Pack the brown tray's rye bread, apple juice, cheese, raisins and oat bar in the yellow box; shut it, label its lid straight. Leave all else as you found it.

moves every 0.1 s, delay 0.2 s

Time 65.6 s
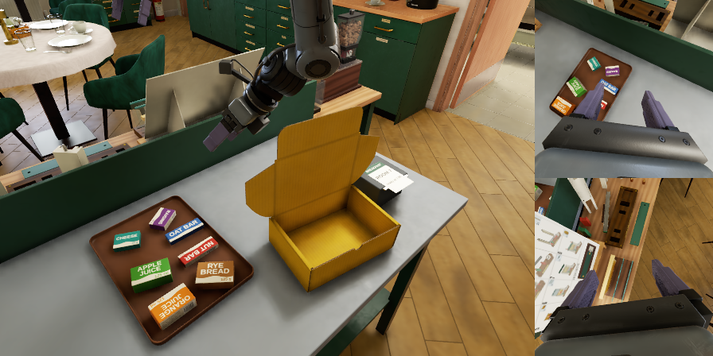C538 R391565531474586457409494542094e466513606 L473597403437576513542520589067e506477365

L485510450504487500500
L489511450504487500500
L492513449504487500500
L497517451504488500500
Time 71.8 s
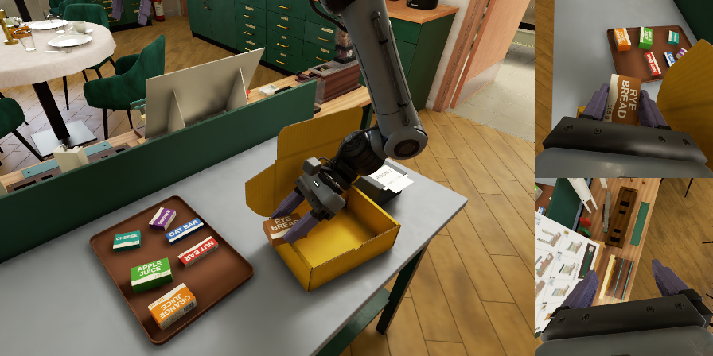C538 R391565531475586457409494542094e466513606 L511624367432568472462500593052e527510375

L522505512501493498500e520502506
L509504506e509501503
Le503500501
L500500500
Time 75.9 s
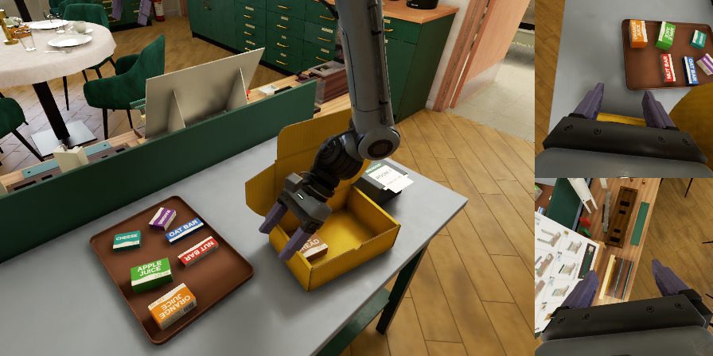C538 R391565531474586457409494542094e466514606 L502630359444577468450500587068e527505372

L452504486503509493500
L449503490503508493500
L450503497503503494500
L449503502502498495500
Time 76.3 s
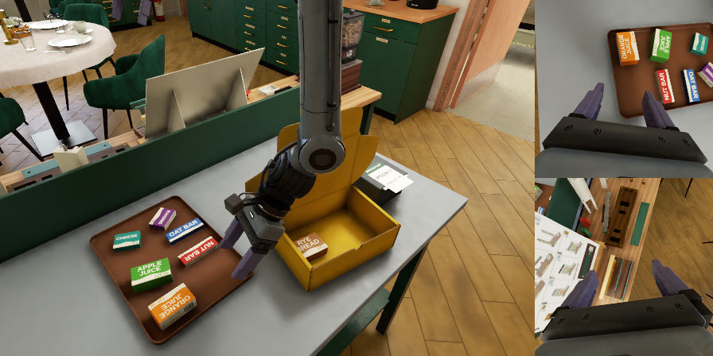C538 R391565531474586457409494542094e466514606 L481633351449583478461500592068e516500369

L450504507501493496500
L450504510501491497500
L451503511501496499500
L452501508500502500500
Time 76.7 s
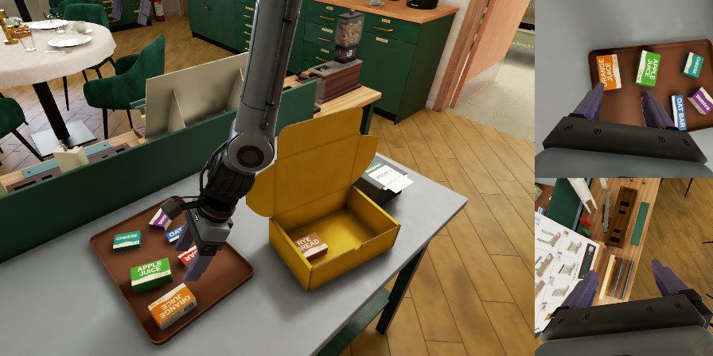C538 R391565531474586457409494542094e466514606 L459634352455587478456500590068e509500369

L462500505499506500500e487510506
L473499503500507501500e489506505
L487499501500505501500
hold
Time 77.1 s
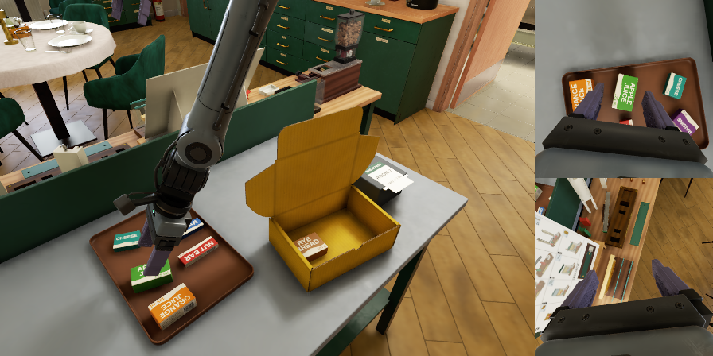C538 R391565531474586457409494542094e466514606 L440635355455587480460500592068e504505372

L500500501
hold
hold
hold
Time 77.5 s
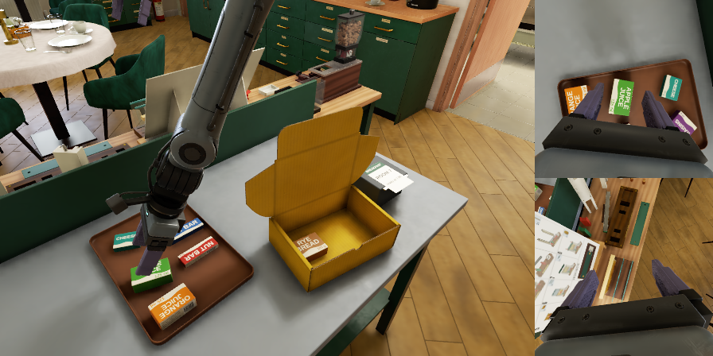C538 R391565531475586457409494542094e466513606 L438634355454587481462500593068e502505373

hold
L501511500500500500497
L501521500500500500496
L501523502
L500519500
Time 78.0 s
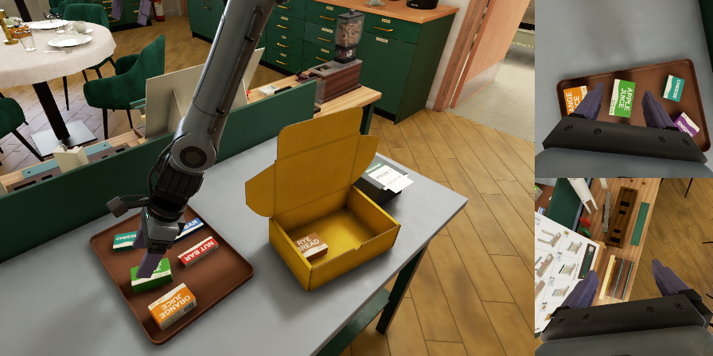C538 R391565531474586457409494542094e466513606 L438638355454587481462500593068e502507374

L500517500500499500497
L500516500
L500515500
L500513500
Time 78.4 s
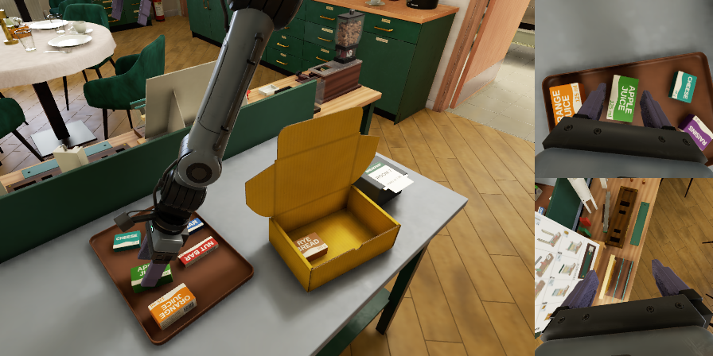C538 R391565531474586457409494542094e466513606 L438646355454587481462500592061e501517379

L500508501
hold
L500500499
hold
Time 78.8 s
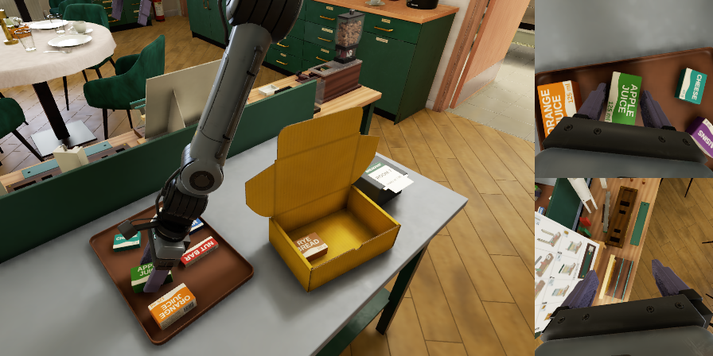C538 R391565531474586457409494542094e466513606 L438651356454587481462500592061e500522383

L500500500500500500497
L500500500500500500496
hold
hold
L500500500500500500497
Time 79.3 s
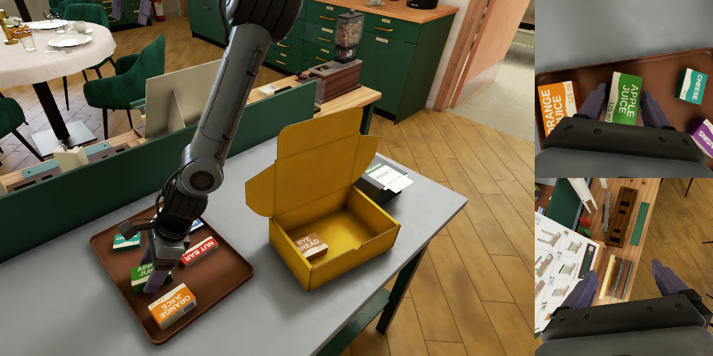C538 R391565531474586457409494542094e466513606 L438651355454587481462500592058e500522383

hold
L500500500500500500497
hold
L500500500500500500497
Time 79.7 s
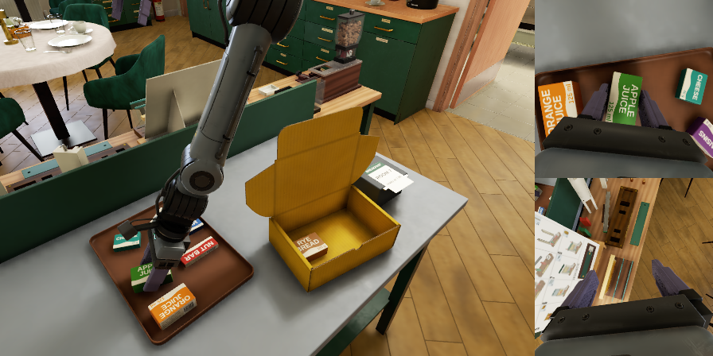C538 R391565531474586457409494542094e466513606 L438651355454587481462500592051e500522383

hold
L500500500500500500497
hold
L500501500500500500497
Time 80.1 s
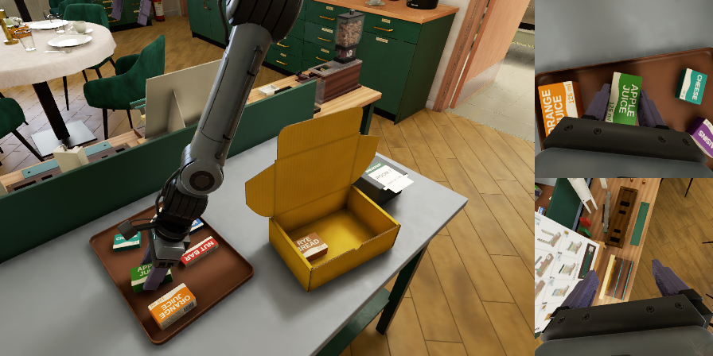C538 R391565531474586457409494542094e466513606 L438651355454587481462500592047e500522383

hold
hold
L501490500
L502478500
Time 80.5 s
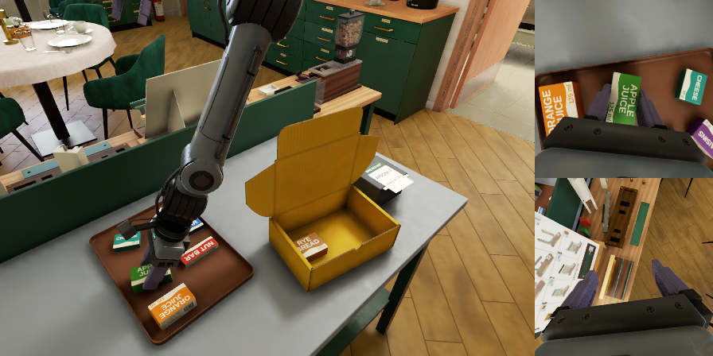C538 R391565531474586457409494542094e466513606 L438651355454587481462500592045e500522383

L509470497500499500500
L521470498500497499500
L536477496501495498500
L546483493501494498500
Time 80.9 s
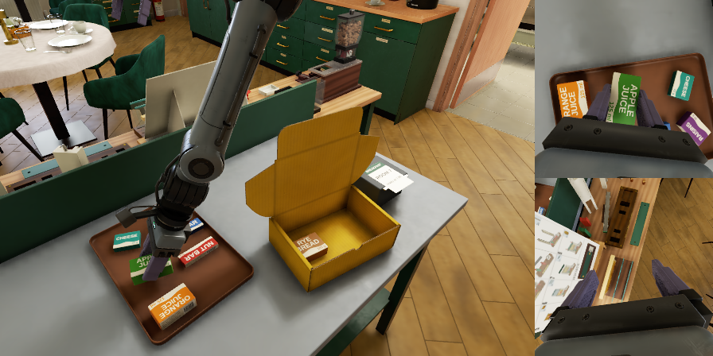C538 R391565531474586457409494542094e466513606 L441641355454587480460500592045e503513377

L551487490501494498500
L551488489501495498500
L550488491501496498500
L551488494501497498500
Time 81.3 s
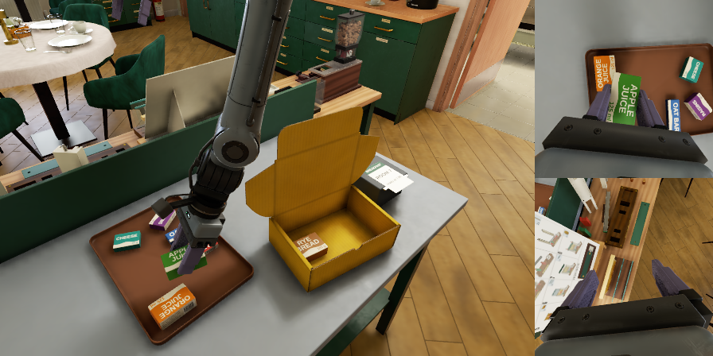C538 R391565531475586457409494542094e466513606 L461633352459588478452500588045e507499370

L552489499501497498500
L551491505501498499500
L550493512
L549494517
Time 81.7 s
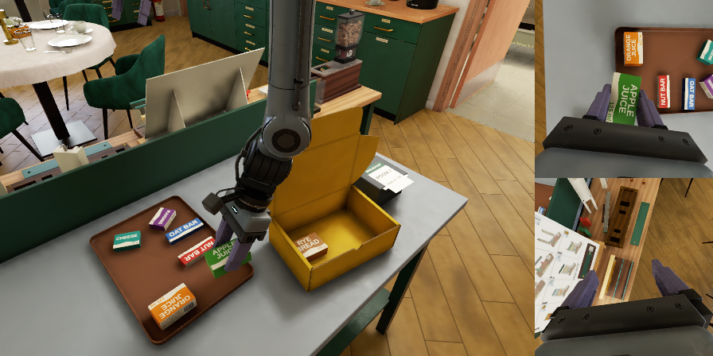C538 R391565531475586457409494542094e466513606 L484628351463590477448500586045e509490367

L548495520499500501500
L546496523
L546498526500501502500
L545498527499502502500
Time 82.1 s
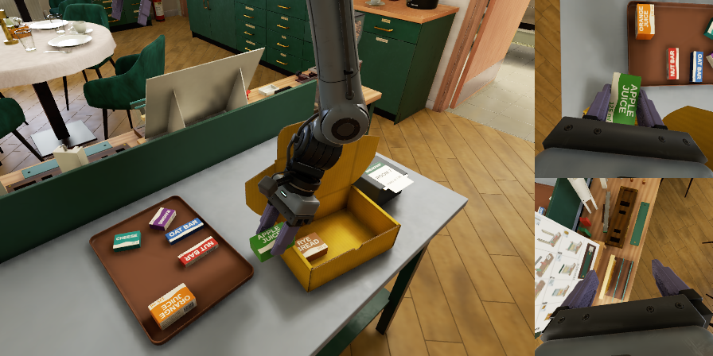C538 R391565531475586457409494542094e466513606 L506625359462590476448501585045e513490366

L545499528499502502500
L543500528499502502500
L543502529499501502500
L541504529499501502500
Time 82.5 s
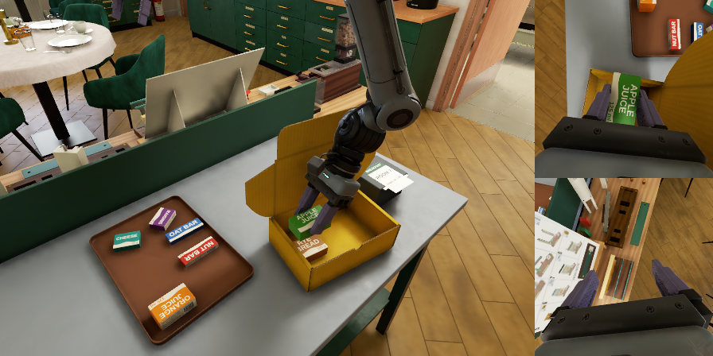C538 R391565531475586457409494542094e466513606 L525625371459588476450500587045e523496369

L533504524
L522503517499500501500
L510501508
hold
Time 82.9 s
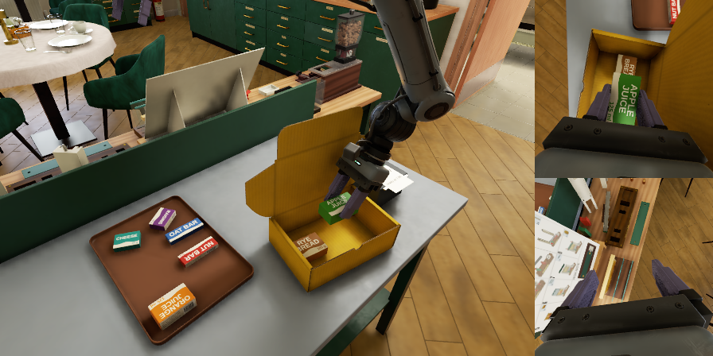C538 R391565532475587457409494542094e466513606 L541626383457587476451500587045e535505374

L499500500
hold
L500500500
hold
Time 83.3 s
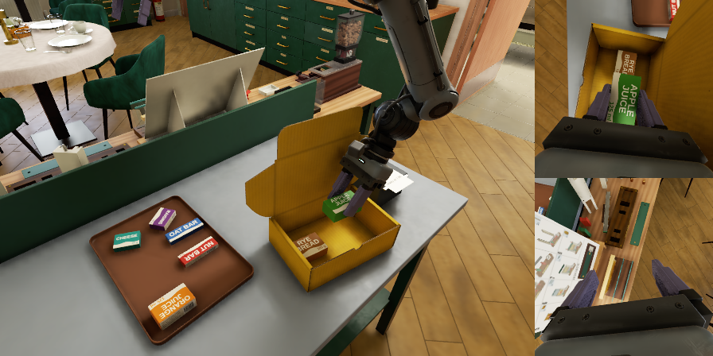C538 R391565531474586457409494542094e466513606 L542626385457587475451500587045e538507376

hold
hold
L500510500
L500522500
L500530501
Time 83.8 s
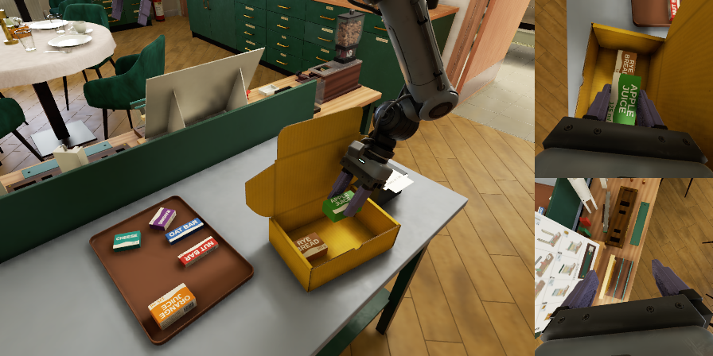C538 R391565531474586457409494542094e466513606 L542627384457587475451500587045e538507376

L500532500
L500532500
L500530500e504522517
L500521500
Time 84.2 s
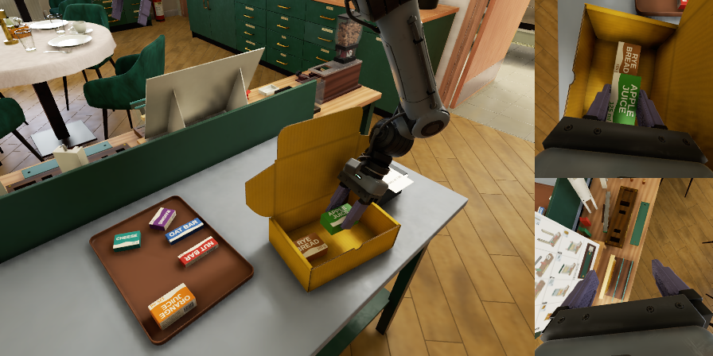C538 R391565531474586457409494542094e466513606 L542639384457587475451500587045e541515381

L500513500
L501509500
L501508501
hold
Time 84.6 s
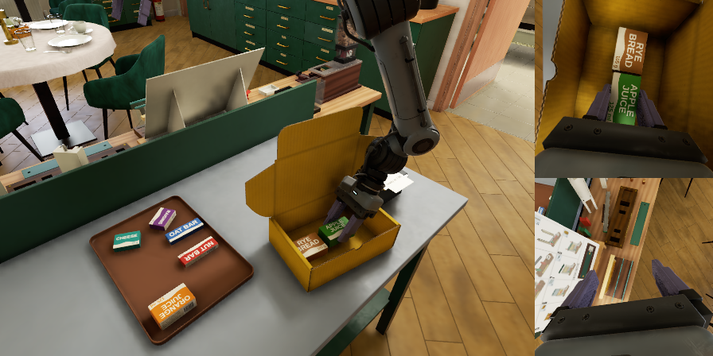C538 R391565531474586457409494542094e466513606 L542649384457587475451500587045e543522387

hold
L500500499
hold
L500500500500500500516
hold
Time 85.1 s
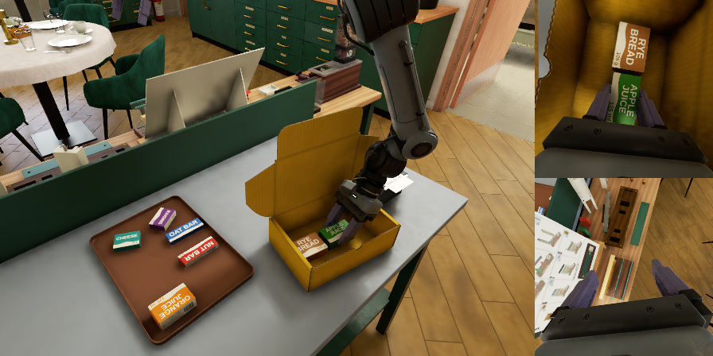C538 R391565531474586457409494542094e466513606 L543651384457587475451500587045e543523389

hold
hold
hold
hold
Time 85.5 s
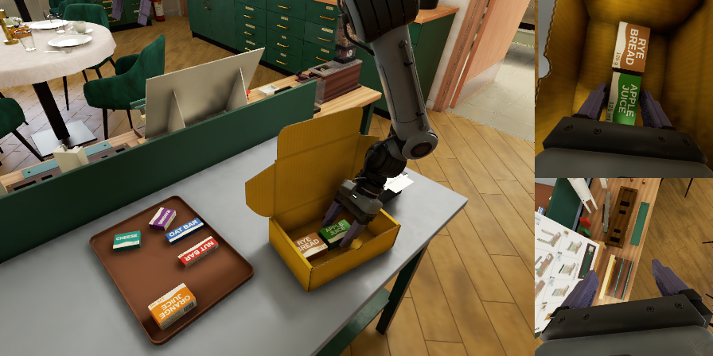C538 R391565531474586457409494542094e466513606 L543651385457587475451500587061e543523389

L500487500
L500472500
L500459498
L497453498
L487458491501501500500
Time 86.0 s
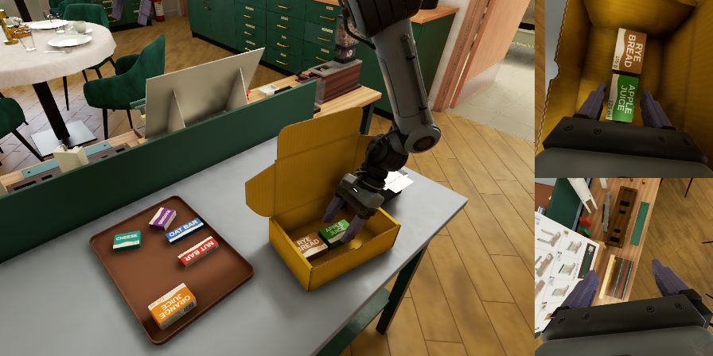C538 R391565531474586457409494542094e466513606 L543645385457587475451500587061e542519385

L476470481501502499500
L464486475501503499500
L458498472
L455504472501502499500
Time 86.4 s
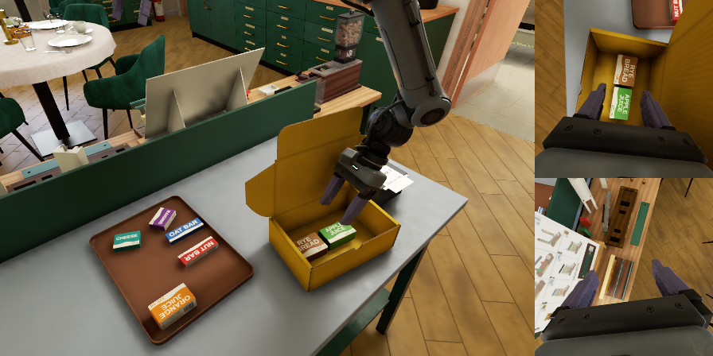C538 R391565531474586457409494542094e466513606 L537627380457587476452500588061e534505374

L455505471
L455504472500500499500
L455503473500498499500
L454500474500497499500
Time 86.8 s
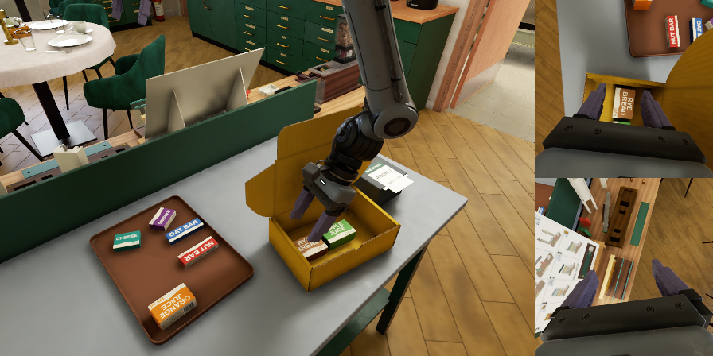C538 R391565531474586457409494542094e466513606 L518628367458588479455500589061e522498369

L453498475500497499500
L451497478500496500500
L450495482500495501500
L449495490499496502500
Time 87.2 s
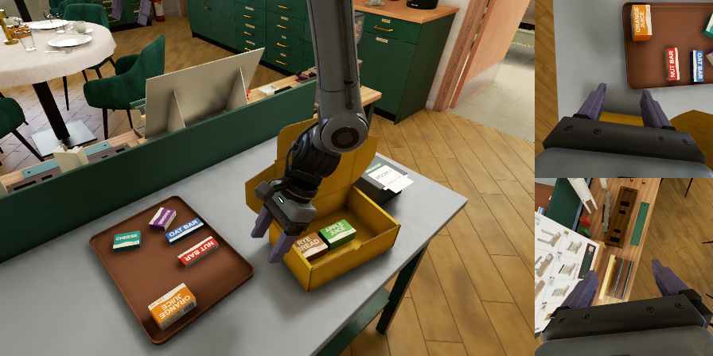C538 R391565531474586457409494542094e466513606 L498628355460589477451500587061e514492367

L447496497498498503500
L447498506498500503500
L448500512498502504500
L449503519497504505500
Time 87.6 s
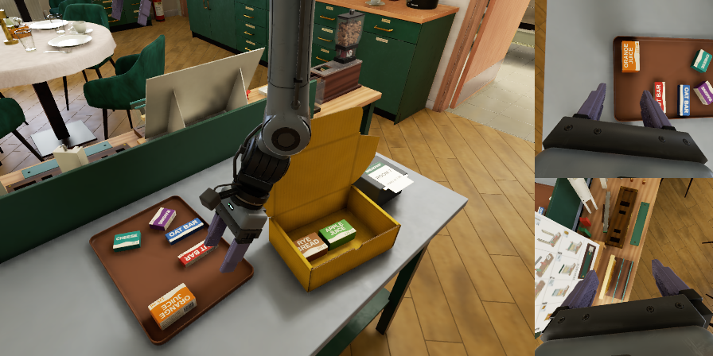C538 R391565531474586457409494542094e466513606 L475627350458587474447500585061e509490367

L451506523497506505500
L452508526497508506500
L454509528497509506500
L456510530498509506500
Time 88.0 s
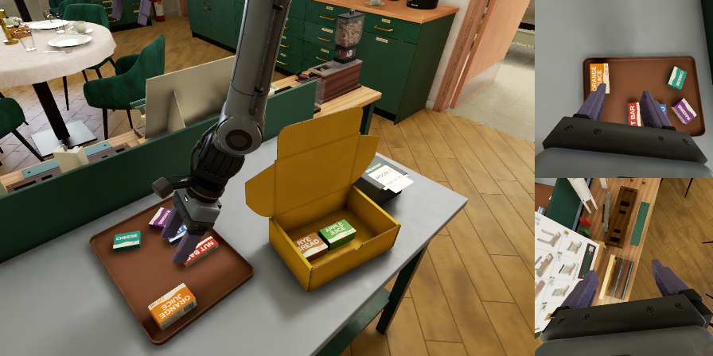C538 R391565531474586457409494542094e466513606 L453628357451583473452500588061e507497369

L455510531498510506500
L455509530498509506500
L457508529498508507500
L465505524498506506500
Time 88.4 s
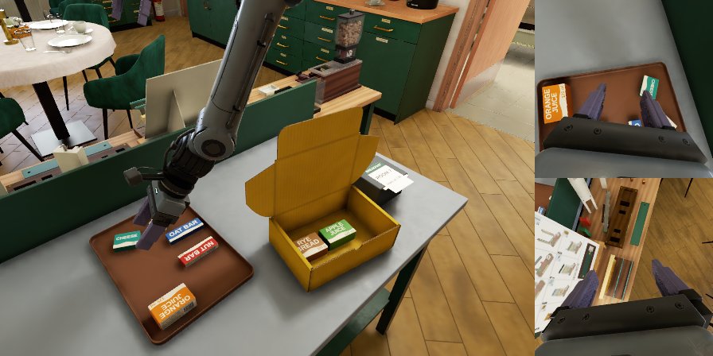C538 R391565531474586457409494542094e466513606 L432632369440577477465500594061e505510374

L476504517499505504500
L487501508
hold
hold
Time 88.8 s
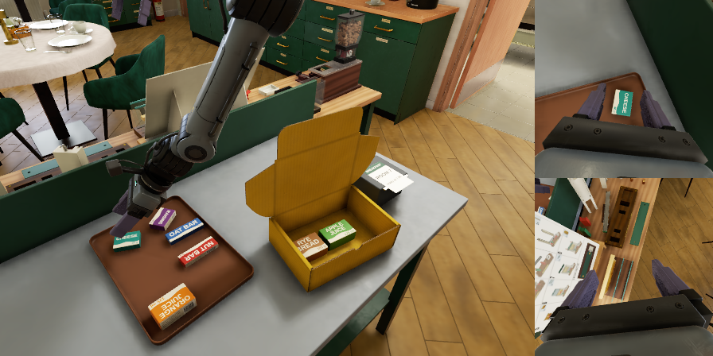C538 R391565532474587457409494542094e466513606 L416635380432571482474500597061e501520381

hold
hold
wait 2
L501511500500500500497
L501521500500500500496
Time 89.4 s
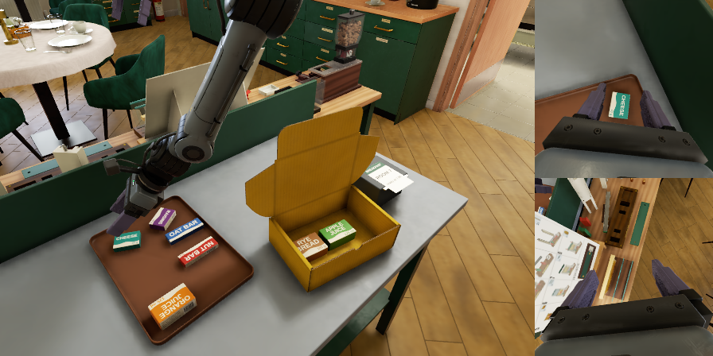C538 R391565531474586457409494542094e466513606 L415635380432571482475500597061e500520382

L501523502
L501520500
L501518499
L500516500
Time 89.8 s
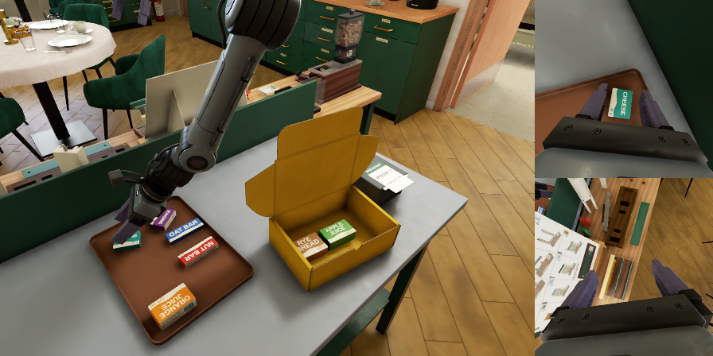C538 R391565532474586457409494542094e466513606 L415643380432571482475500597057e499526387

L499514501
L500513500
L501508500
hold
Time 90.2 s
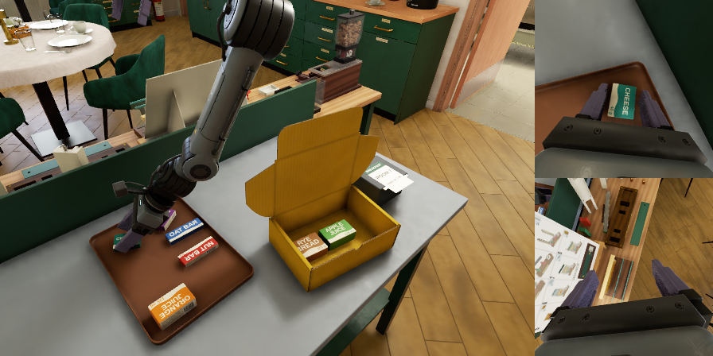C538 R391565531474586457409494542094e466513606 L415650380432571482475500597057e498532394

hold
hold
L500500500500499500497
hold
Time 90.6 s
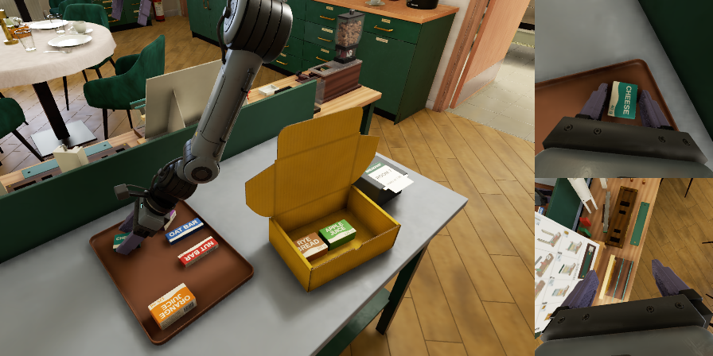C538 R391565531474586457409494542094e466513606 L416651380432571482475500597057e497534396

hold
hold
L500500500500500500497
hold
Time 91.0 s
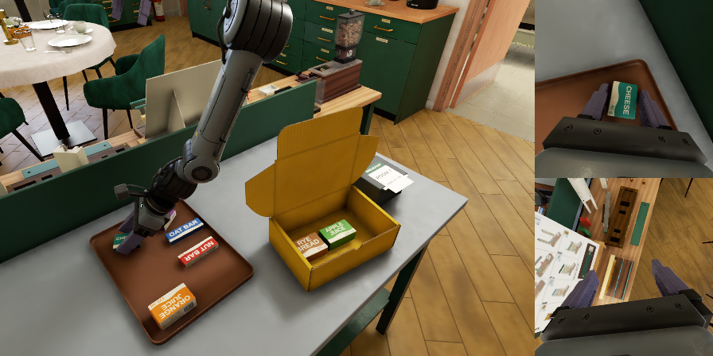C538 R391565531474586457409494542094e466513606 L416651380432571482474500597054e497534396

L500500500500500500497
hold
L500500500500500500497
hold
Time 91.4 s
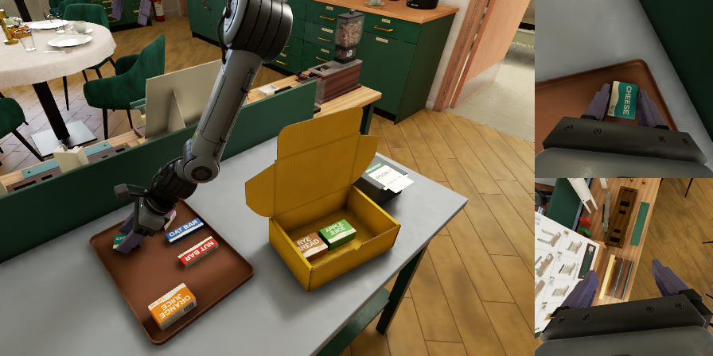C538 R391565531474586457409494542094e466513606 L416651380432571482474500597048e497534396

L500500500500500500497
hold
hold
hold
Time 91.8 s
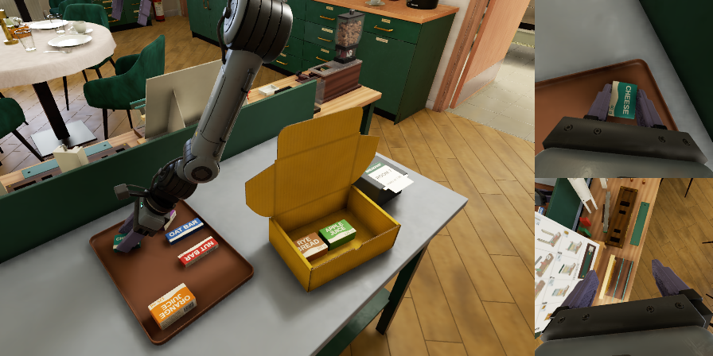C538 R391565531474586457409494542094e466513606 L416651380432571482474500597044e497534396

L500489500
L502478499
L510471494
L521471494500500499500e510467468
L533475490500499498500
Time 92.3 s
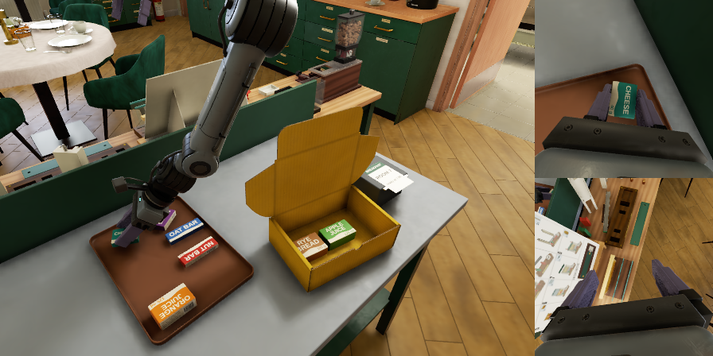C538 R391565531474586457409494542094e466513606 L417645380432571481474500596044e499530391

L540479485501498497500
L542478481501498497500
L539475478501499497500
L537474476501500497500
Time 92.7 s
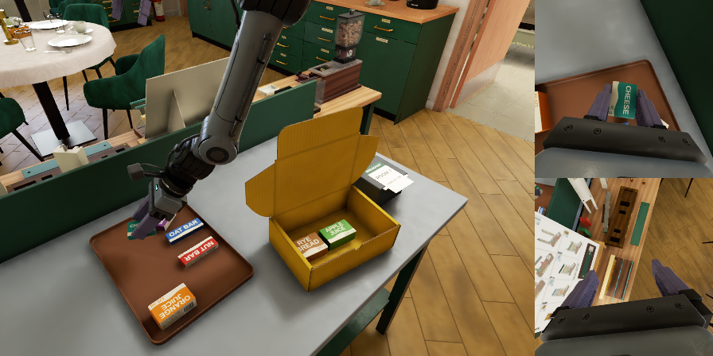C538 R391565531475586457409494542094e466513606 L432634375435574481472500596044e505515378

L537476475501501498500
L539481474501503498500
L541486474501505499500
L543492476500506500500
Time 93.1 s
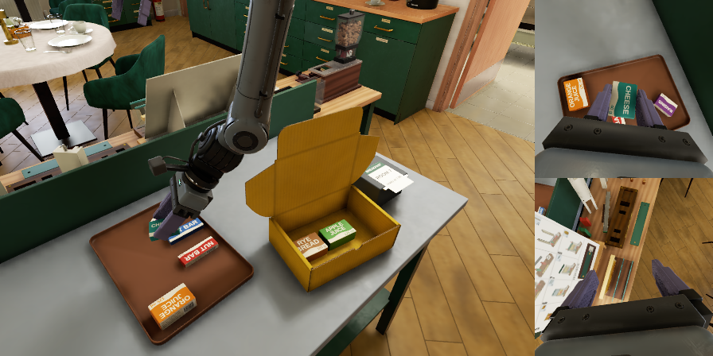C538 R391565531474586457409494542094e466513606 L449623365438576482472500596044e508498369

L546498479500507500500
L547502485500508500500
L549505490499508501500
L550507499499506502500
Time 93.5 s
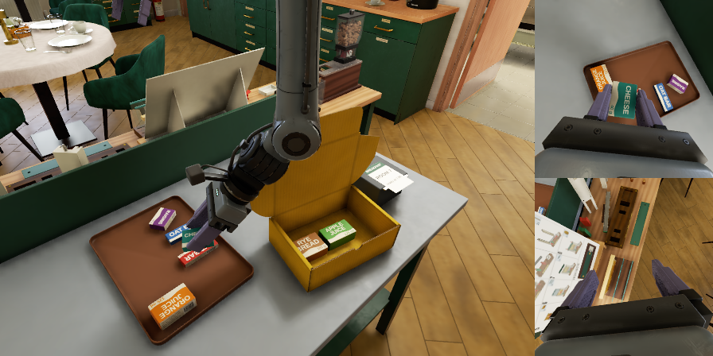C538 R391565531475586457409494542094e466513606 L469620355437577489482500598044e510491367

L550508507500503502500
L548507514500500502500
L546505520500499503500
L544504525500498503500
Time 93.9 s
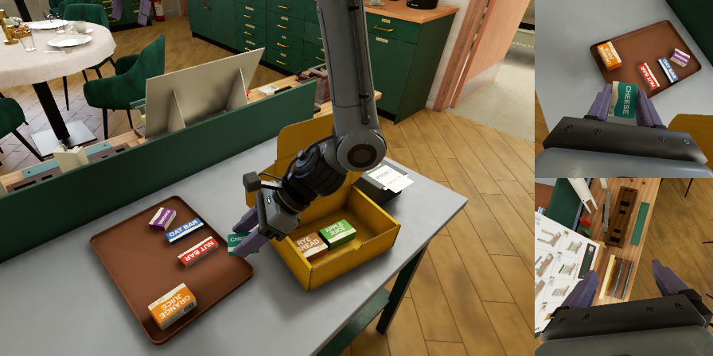C538 R391565531475586457409494542094e466513606 L491623356435575493489500599044e518498369

L543504527499497503500
L542505526
L542506524500500502500
L534506517500501502500
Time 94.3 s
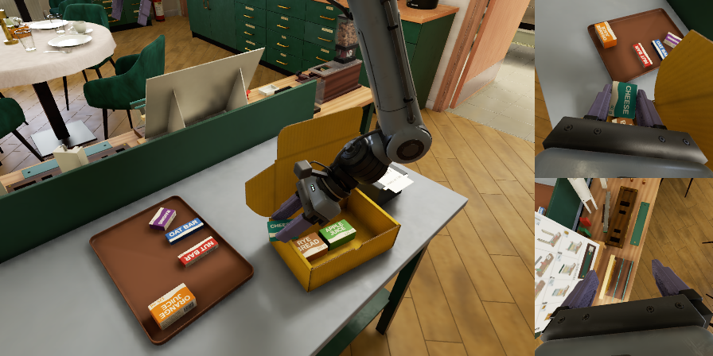C538 R391565531475586457409494542094e466513606 L510624368432573490486500599044e529505373

L525506512500502502500
L512503506
L504501502
hold
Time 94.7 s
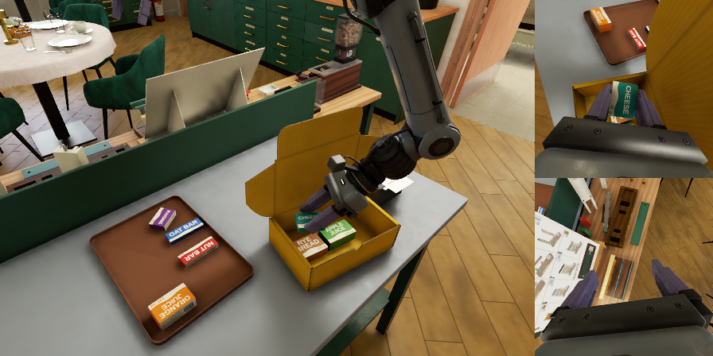C538 R391565531475586457409494542094e466513606 L523627375430571491488500599044e540512379

hold
hold
L500511499
L500523499
L500531501
